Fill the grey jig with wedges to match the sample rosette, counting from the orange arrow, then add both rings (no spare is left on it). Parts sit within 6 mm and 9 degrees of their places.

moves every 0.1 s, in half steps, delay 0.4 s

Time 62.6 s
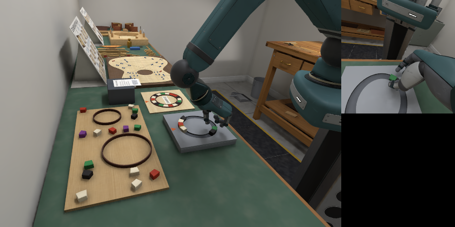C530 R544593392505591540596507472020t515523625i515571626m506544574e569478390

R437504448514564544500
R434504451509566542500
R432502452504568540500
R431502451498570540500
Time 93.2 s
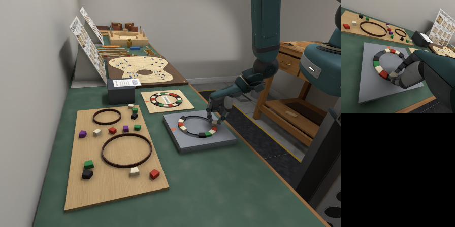C530 R547596400490596475406499534005t515534624i515563625m506545565e563461407

R497502486496500502500
R498504490
R498504496t500505499i501493498
R499508499
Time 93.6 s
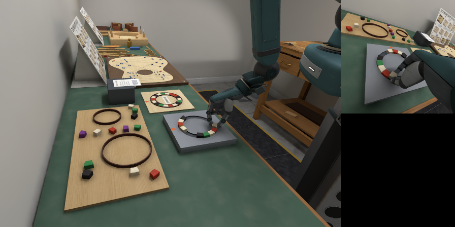C530 R547597397489595472406499535005t515534624i515563625m506545565e561462405

R500512500t500504499i501495498
Rt500502500i500499500
Rt500500499i500502500
Rt500498499i499504500
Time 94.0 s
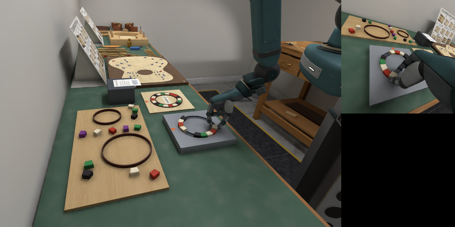C530 R546597395488595470406499535005t515534624i515563625m506545565e561463403

Rt500497500i500504500
hold
Rt500497500i500501500m500500502
hold
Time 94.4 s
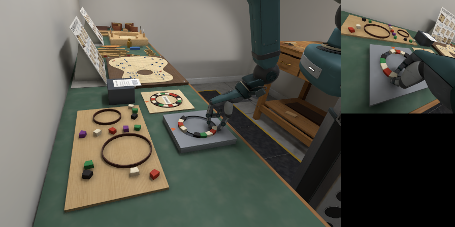C530 R546598395488595470406499535006t515533624i516563625m506545565e560464403

Rt500498500m500498505
Rm500499504
hold
R500500500t501499500m500500502
R500486500m500500502
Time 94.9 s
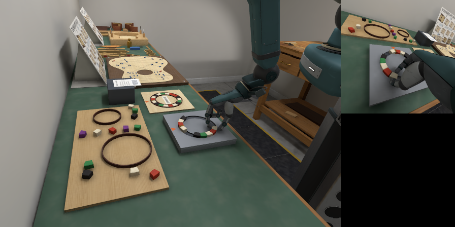C530 R546598395488595470406499535012t515529624i515567625m506545566e560464403

R493470502m500500502
R468464508501500499500t500499500m500500502
R435468516503502500500m500500502
R406480523504502498500m500500502
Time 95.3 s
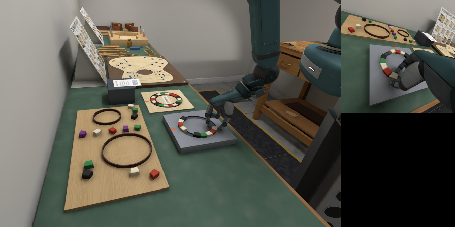C530 R546598395488595470406499535012t515528624i515567625m506543570e560464403

R387492528506502497500
R379498531506502497500
R376500531504500498500m500501501
R378500532506500500500
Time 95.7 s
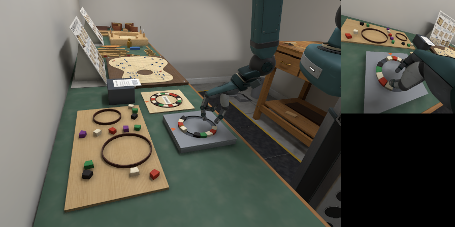C530 R537590397488595472407499536013t515527624i515567625m506543573e567454405

R378500532506500500500
R378502532506498497500
R383504532506498497500
R397510529
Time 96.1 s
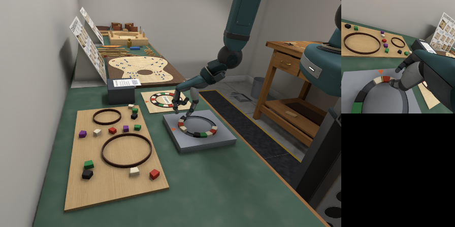C530 R514590402490596475407500536013t515527624i515567625m506543574e566455408

R417518523503498500500
R448526517
R475530509501500501500
R493520504
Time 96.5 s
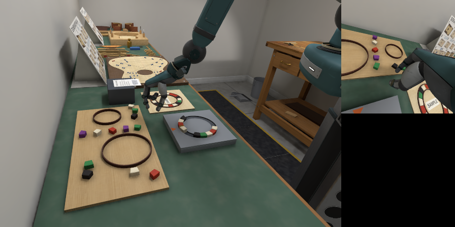C530 R488590409493597478406501535014t515527624i515567625m506544574e562462411

hold
hold
hold
R492514500
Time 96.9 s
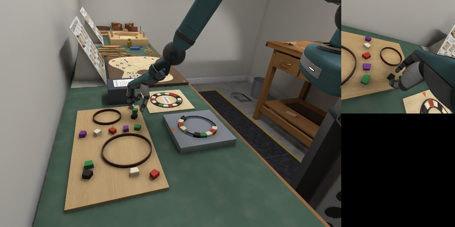C530 R475594412493598480406501535014t515527624i515567625m506544574e557472412

R486524500500498500500
R490526499
R497522500
R501516501
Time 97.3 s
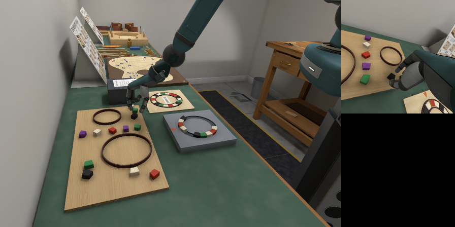C530 R475595412493598480406500535014t515527624i515567625m506544574e557472412

R501510501t500504500i500496500
R499506501
Rt500504500i500496500
R500502500500500500500t500504500i500496500
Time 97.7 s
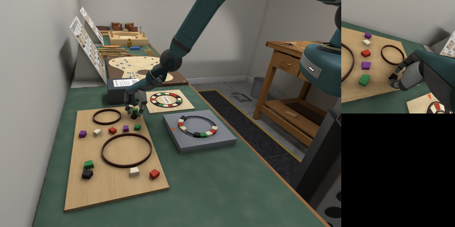C530 R473600412493598480406500534014t515527624i515567625m506544574e555477412

Ri500496500
Rt499503500i500495500
Rt500502499i501497499m500500499
Rt500506498i501494498m500500497
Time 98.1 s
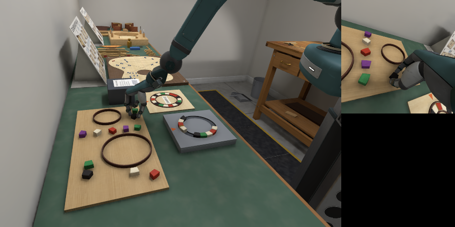C530 R473601412493598480406500534008t515530624i515563625m506544574e554478413

Rt501506498i501495498
Rt501508498i501494498m500500497
R500498500m500500497
R500484500t501507499m500500497
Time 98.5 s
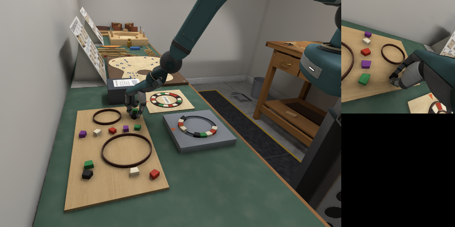C530 R473601412493598480406500534006t515531624i516561626m506544574e554478412

R506468500m500500497
R530456495
R559454490500498500500m500500497
R589468485501496499500
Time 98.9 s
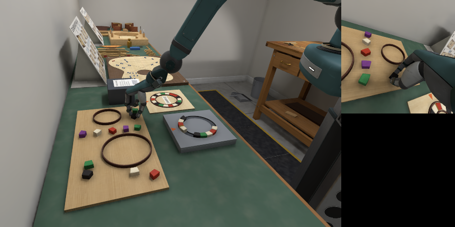C530 R473600412493598480406500534005t515532624i516561625m507544570e555478412

R613486480501494499500
R624498477501494499500m500500498
R627502477501494499500
R627502477503494497500
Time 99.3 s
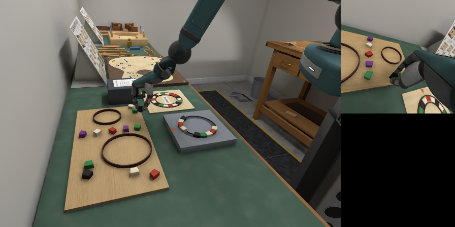C530 R482591411493598481406499533005t515532624i516561625m507544567e559468412

R628504476503494497500
R628506476501494499500
R624506477501492499500
R608508479503492497500
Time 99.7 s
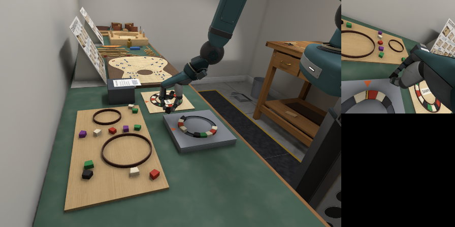C530 R508589407493598482404499530005t515532624i516561625m507544565e566456410

R589512482500494497500
R559520487500496497500
R532522492
R514516497
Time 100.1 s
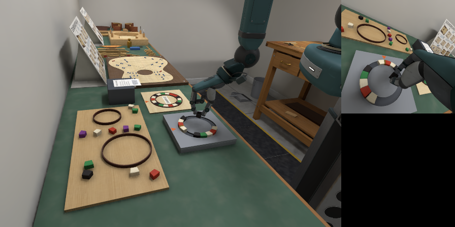C530 R535590403495598483403499525005t515532624i516561625m507544564e569451408

hold
R500504500
hold
hold
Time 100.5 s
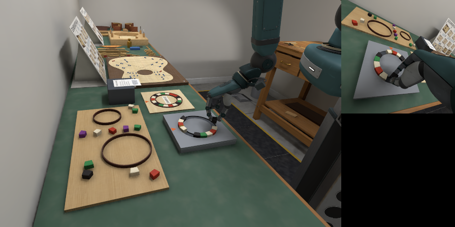C530 R546593401496599483402500522005t515532624i516561625m507544564e567454407

hold
R500506500499502499500
R500512500
R500514500
R500514500
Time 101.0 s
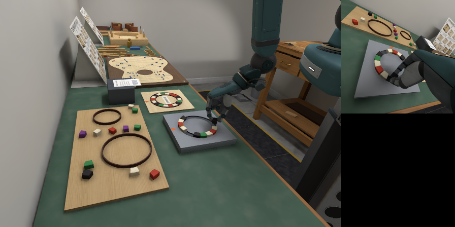C530 R547593400497599483402500522005t515532624i516561625m507544564e566455406

R500512494499502501500
R501508487496502502500
R501504484
R500502486497500500500
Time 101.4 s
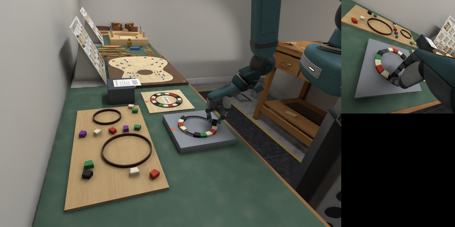C530 R547595400497598483403501523005t515532624i516561625m507544564e565457406

R498502484496500502500
R498502484
R498504490
R500506497
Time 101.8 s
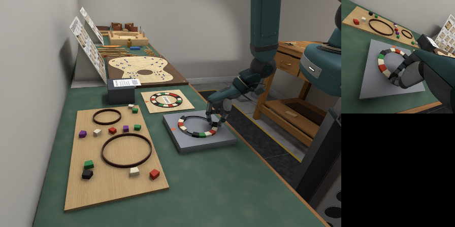C530 R547596398496598480403501523005t515532624i516561625m507544564e564459405

R500510500
R500512500t501505498i500496499
Rt500502500i500498500
Rt500499500i500501500
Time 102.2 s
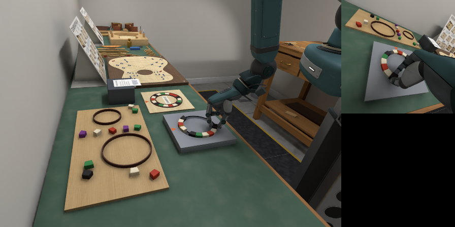C530 R546597395496598479403501523005t515532624i516561625m507544564e563459403

Rt500497500i500503500
Rt500496500i500504500
Ri500503500
Rm500500502
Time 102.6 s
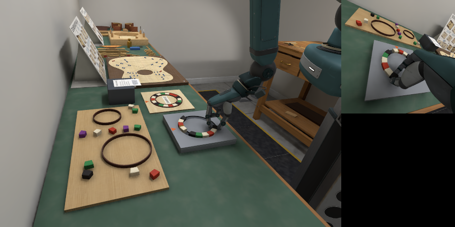C530 R546598395496598479403501523007t515531625i516562626m507544564e562461403

hold
Rm500499507
hold
Ri499500500m500500504
Rm500500502
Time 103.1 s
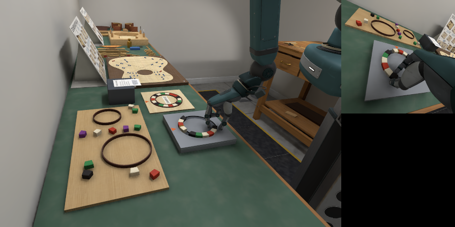C530 R546598395496598479403501523012t515528625i516566625m507544565e562461403

Rm499500502
R500500500500500500500t500496500i500504500
R499484499m500500502
R494468494500498500500
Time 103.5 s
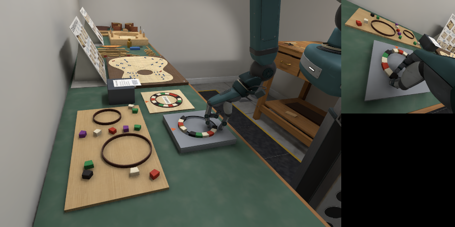C530 R546598395496598479403501523012t515528625i515566626m507543572e562461403

R471464475503490500500
R444470452504480498500
R419482431506474500500
R406494416506472500500
R400500410507472501500
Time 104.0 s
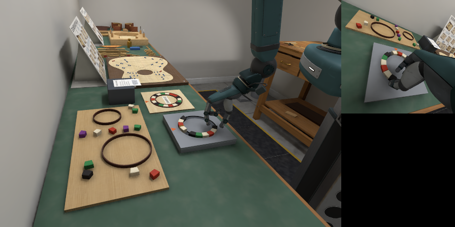C530 R545593394496598479402501522017t515524625i515570626m507543574e567454401

R400500410507472501500
R400500410507474501500
R400502410507476501500
R400502410507478501500
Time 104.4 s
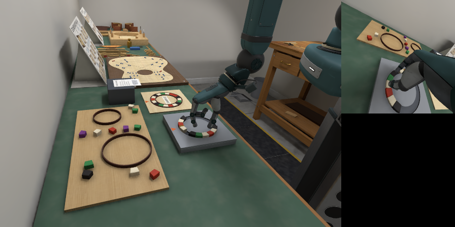C530 R530590382500598482400500506018t515524625i515570626m507543574e570452395

R402504412506480503500
R415510424506484503500
R431520439503486503500
R455528460503492503500
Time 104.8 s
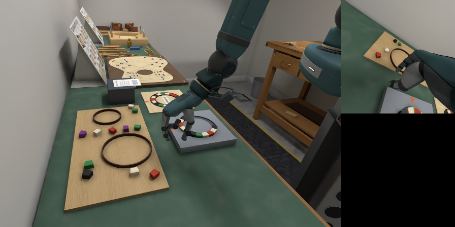C530 R508590363502599489401501486018t515524625i515570626m507543574e568457386

R480532481500496503500
R494522494
hold
hold
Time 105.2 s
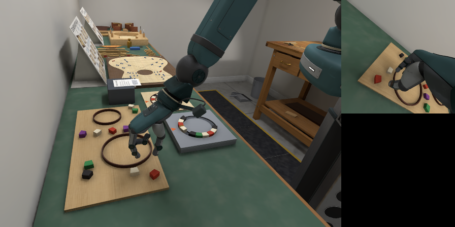C530 R489592347503600494404501473018t515524625i515570626m507543574e563468379

R500502500500500500500
hold
hold
R491512497
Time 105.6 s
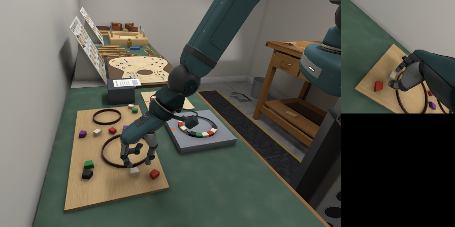C530 R487596344502600494404500472018t515524625i515570626m507543574e561473378

R481522493
R486526495
R496522499
R500514500
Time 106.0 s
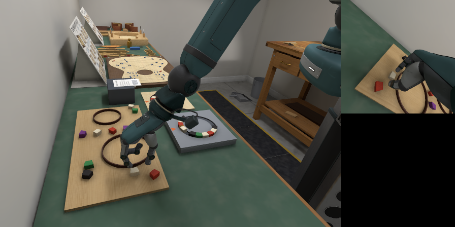C530 R487596344502600494404500472018t515524625i515570626m507543574e561473378

R500508500t500507500i500494500
hold
Rt500507500i500494500
R501504501t500505500i500494500
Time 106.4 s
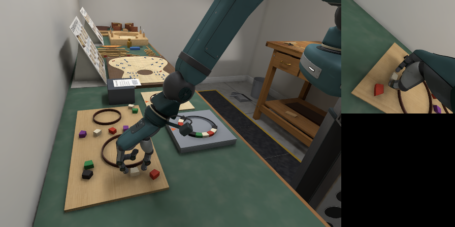C530 R484600343502600494404500472018t515524625i515570626m507543574e560478377

Rt500501499i500498499
Rt500505498i501494498m500500499
R500502500497504500500t500507498i501493498m500500497
R500504503483522498500
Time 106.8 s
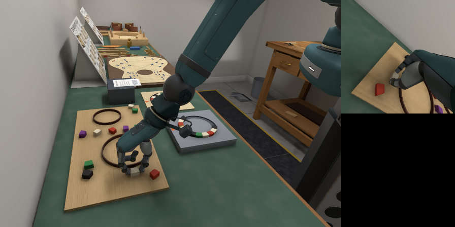C530 R484601343502600494404500472009t515530625i515565626m507543574e559479377

R500504508469544495500m500500497
R502506510457554495500m500500497
R504506510452556501500t501506498m500500497
R506508511445556508500
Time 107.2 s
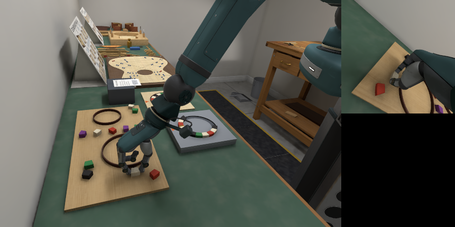C530 R484601343502600492403500475008t515531624i515563625m507543572e559479377

R506508511442550511500t501504499i501496499m500500498
R504506507462532508500t500501500i500499500m500500501
Rt500498500i500501500
Rt500497500i500504500
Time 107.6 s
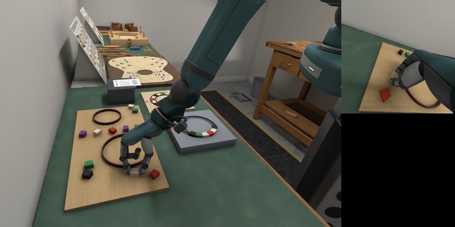C530 R484601344496593465400499509007t515531624i515563625m507543569e559479379

Rt500495500i500505500
Rt500495500i500506500m500500502
Ri500503500
Rm499500502
